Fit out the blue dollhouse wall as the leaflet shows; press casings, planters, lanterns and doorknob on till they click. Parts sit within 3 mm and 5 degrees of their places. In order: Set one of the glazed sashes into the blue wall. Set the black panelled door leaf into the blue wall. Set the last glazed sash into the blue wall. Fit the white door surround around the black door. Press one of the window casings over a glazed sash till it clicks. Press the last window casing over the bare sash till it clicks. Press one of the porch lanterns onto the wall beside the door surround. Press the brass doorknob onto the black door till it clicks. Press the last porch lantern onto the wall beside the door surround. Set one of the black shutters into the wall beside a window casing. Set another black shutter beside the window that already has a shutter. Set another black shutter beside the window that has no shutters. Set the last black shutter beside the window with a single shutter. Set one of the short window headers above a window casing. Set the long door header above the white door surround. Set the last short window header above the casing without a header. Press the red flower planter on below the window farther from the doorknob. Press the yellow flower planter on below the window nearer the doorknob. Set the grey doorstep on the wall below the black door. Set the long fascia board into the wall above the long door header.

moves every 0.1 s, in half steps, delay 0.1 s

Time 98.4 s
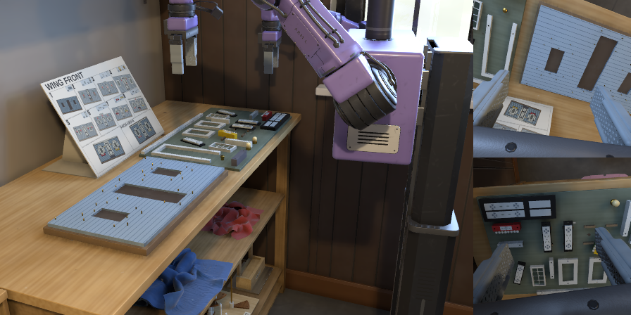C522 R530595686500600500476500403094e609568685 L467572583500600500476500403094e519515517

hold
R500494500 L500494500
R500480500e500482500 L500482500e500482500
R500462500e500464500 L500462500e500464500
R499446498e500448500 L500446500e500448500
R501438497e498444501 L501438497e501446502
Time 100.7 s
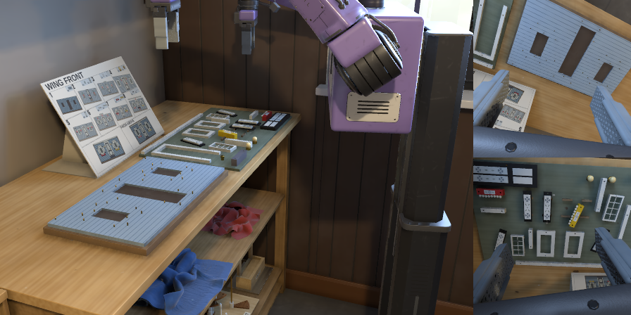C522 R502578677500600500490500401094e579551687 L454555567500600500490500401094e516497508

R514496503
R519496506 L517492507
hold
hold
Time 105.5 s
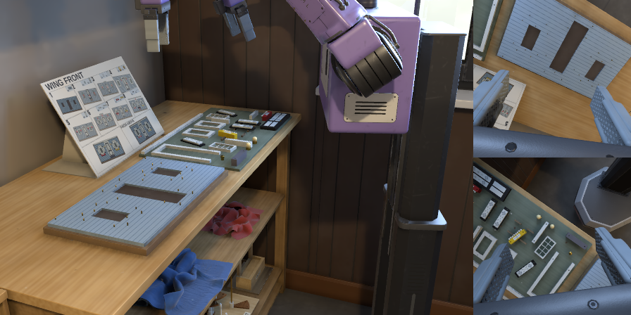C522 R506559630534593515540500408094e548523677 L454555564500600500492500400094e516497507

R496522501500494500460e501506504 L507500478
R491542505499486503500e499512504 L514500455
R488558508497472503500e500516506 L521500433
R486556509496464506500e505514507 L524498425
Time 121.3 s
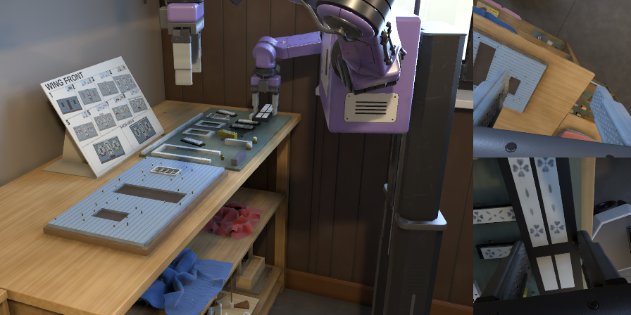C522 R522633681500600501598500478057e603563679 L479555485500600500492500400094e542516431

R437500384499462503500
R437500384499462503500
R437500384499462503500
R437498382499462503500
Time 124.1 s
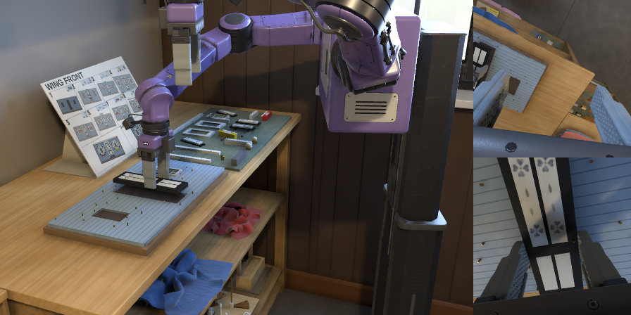C522 R449638548497600496537505593057e500554612 L479555485500600500492500400094e542515431

R496506499
hold
hold
R501504502499500503500
R501508502
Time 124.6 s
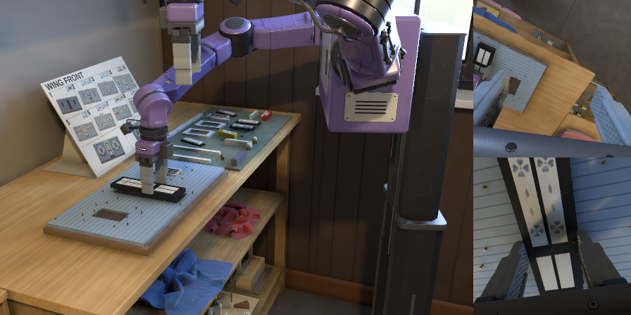C522 R448640547496600496537505593057e500556610 L479555485500600500492500400094e542516431

R501510504
R501510502
R503506503
R507504502
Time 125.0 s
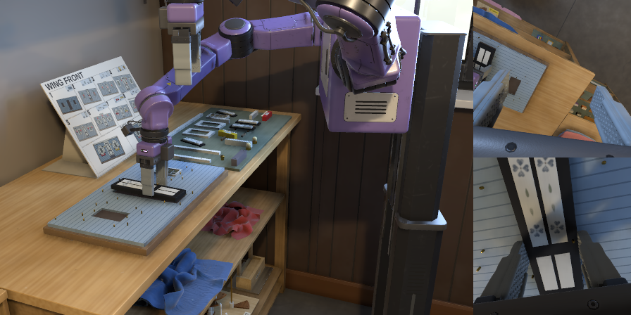C522 R448642547495600495536506593057e500557611 L479555485500600500492500400094e542516431

R507504502502500499500
R503504501505498496500
R501508502508500493500
R501508502508500493500
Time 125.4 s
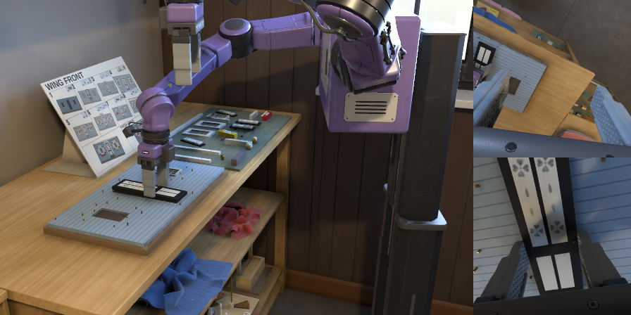C522 R449643547497600497536504593057e500557609 L479555485500600500492500400094e542516431

R498506501
R498504501
hold
hold
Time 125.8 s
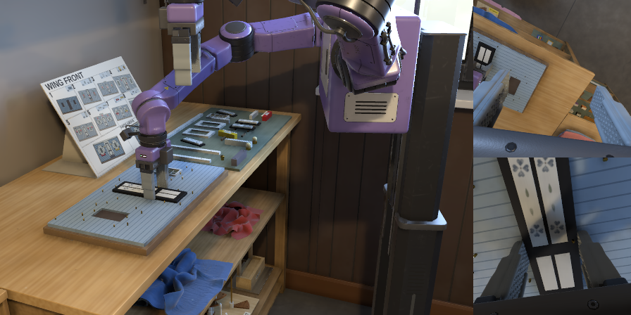C522 R449644547500600500536500593057e501558607 L479555485500600500492500400094e542515431

hold
R498502501501500502510
hold
hold
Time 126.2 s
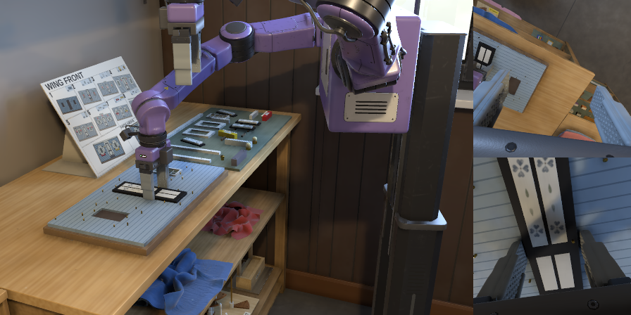C522 R449644547499600500536500593067e501559607 L479555485500600500492500400094e542516431

hold
R500496500
R501476502
R503456508
R506450540
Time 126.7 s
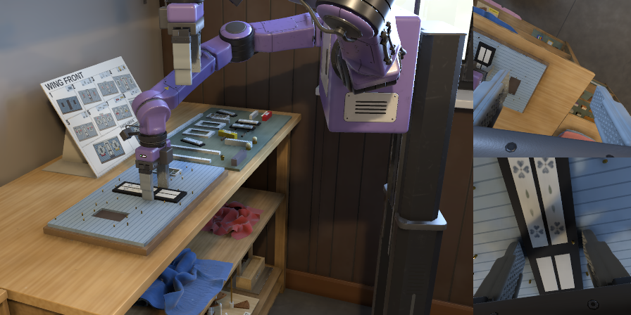C522 R449643547499600500536501593067e501558607 L479555485500600500492500400094e542516431

R513458578
R517476613
R521488629
R521498635
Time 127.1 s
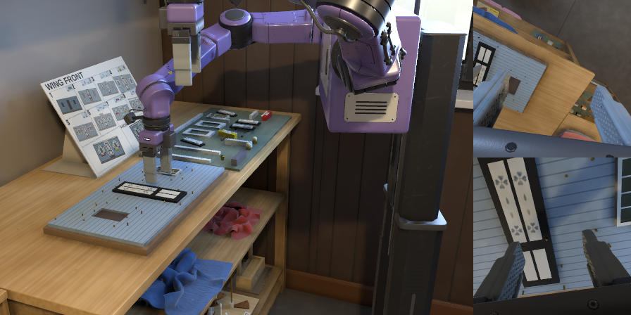C522 R451635561498600500536501593067e501549625 L479555485500600500492500400094e542516431

R521500637
R521502637501500497500
R521500637
R523500636
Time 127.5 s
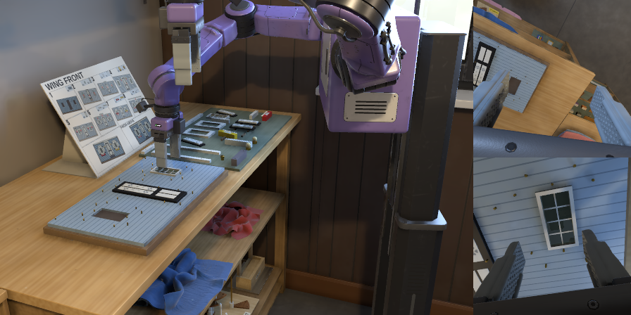C522 R454635584498600500536501593067e507546645 L479555485500600500492500400094e542516431

R521502637
R521502637
R521502637
R521500635
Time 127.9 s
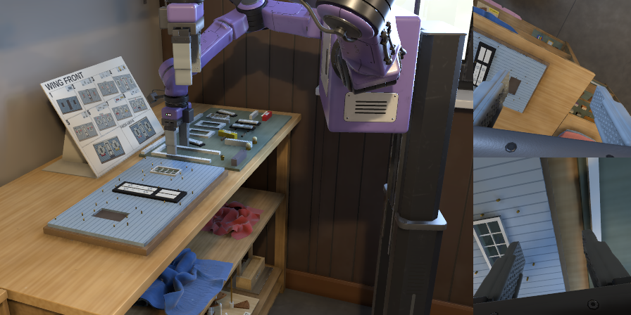C522 R458635608498600500536501593067e517544661 L479555485500600500492500400094e542516431

R521502635
R521502635
R521502635
R521500635
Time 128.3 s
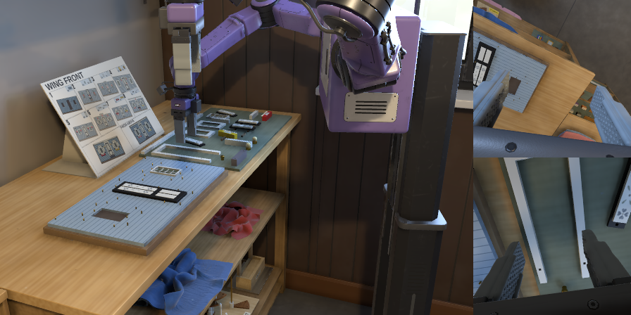C522 R462635629499600500536501593067e526544670 L479555485500600500492500400094e542516431

R520500633
R520500633
R522500632501500497500
R521500635
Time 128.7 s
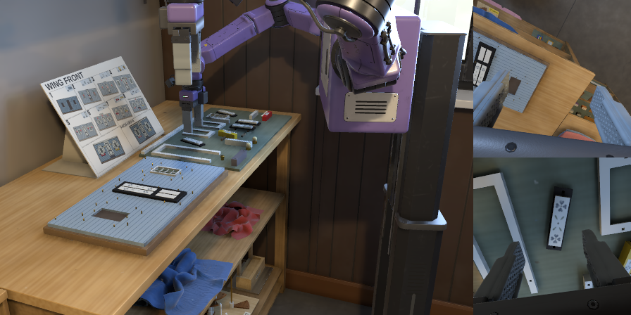C522 R465635653499600499536501593067e538544678 L479555485500600500492500400094e542516431

R521500635
R521500635
R520500633
R520500633
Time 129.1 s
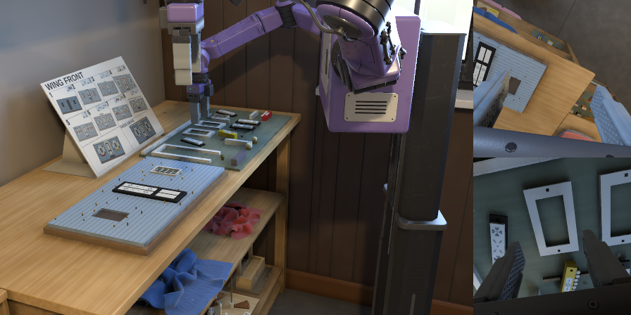C522 R469635676500600500536500593067e546546682 L479555485500600500492500400094e542516431

R520500633
R522500632
R520500627
R518500615
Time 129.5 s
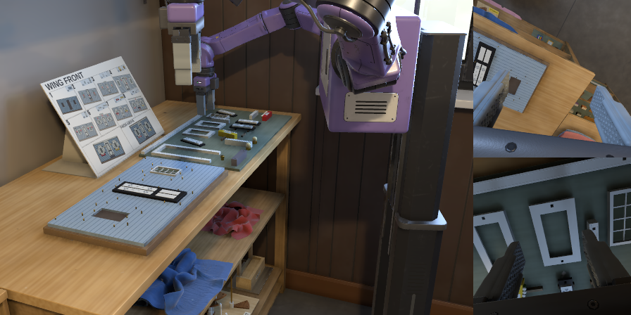C522 R474635703500600499536501593067e548548683 L479555485500600500492500400094e542516431

R514500599
R511500579
R508500559
R503500533
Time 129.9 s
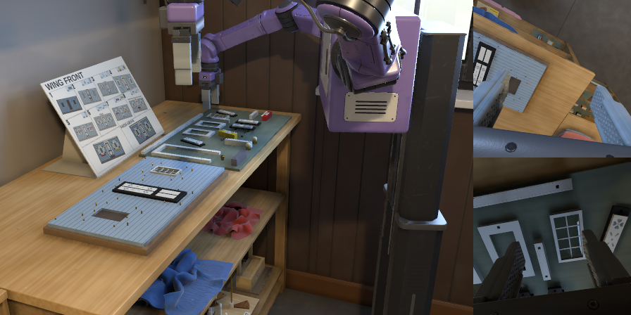C522 R476635720500600499536500593067e544550681 L479555485500600500492500400094e542516431

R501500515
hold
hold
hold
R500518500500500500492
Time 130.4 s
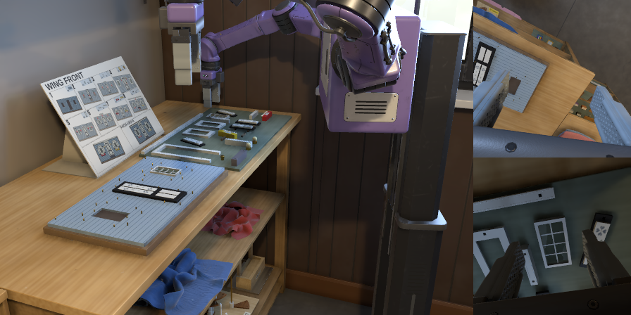C522 R476635723500600500536500593067e543551681 L479555485500600500492500400094e542516431

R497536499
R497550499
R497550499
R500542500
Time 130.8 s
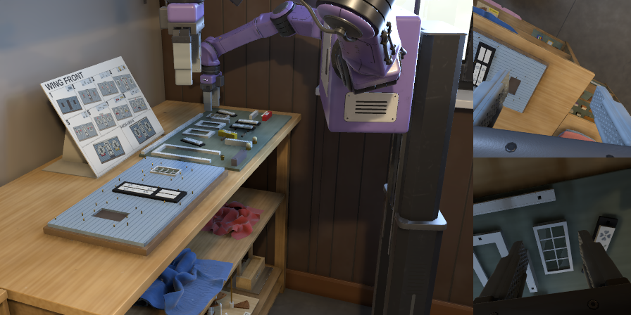C522 R476641723500600500536500593059e540554679 L479555485500600500492500400094e542516431

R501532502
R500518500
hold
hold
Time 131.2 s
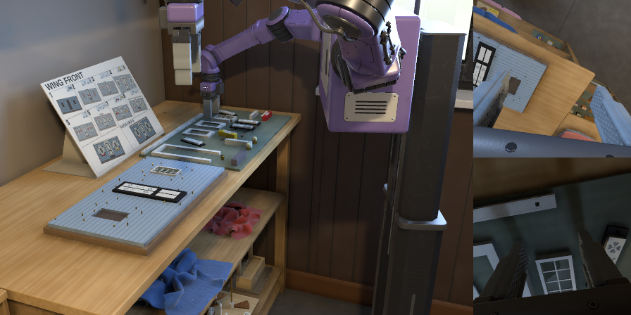C522 R476647723500600500536500593059e538557678 L479555485500600500492500400094e542516431

hold
hold
R500476500
R500454500
R500436500
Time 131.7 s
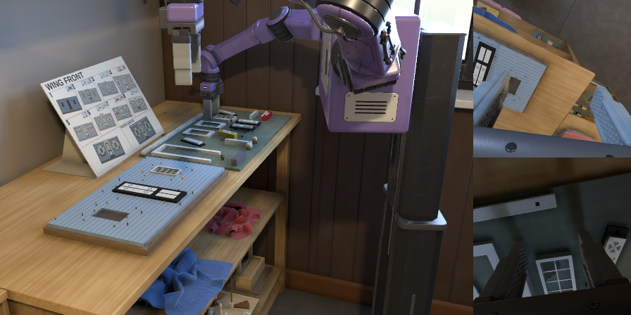C522 R476644723500600500536500593059e540555679 L479555485500600500492500400094e542515431

R502438499
R502458499
hold
R500496500
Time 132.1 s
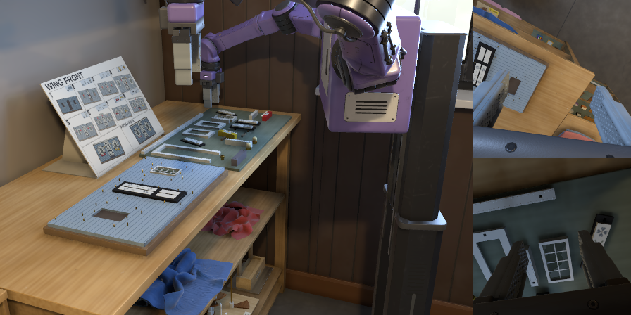C522 R476635723500600500536500593059e543551681 L479555485500600500492500400094e542515431

hold
hold
R523498492500502500490
R545502482
